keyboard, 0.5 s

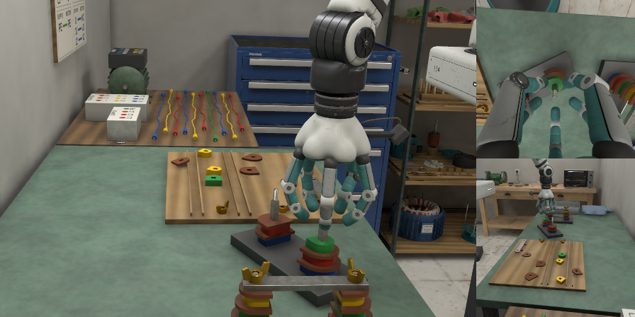R 144 330 788, 1 100 2, -72 2 -70, 50, tips 0 -33 147, 31 -10 146, 19 27 146, -20 26 147, -32 -10 147. Base. Camera 451, 1 31 95, 100 -4 0

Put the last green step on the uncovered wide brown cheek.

> d1 r22
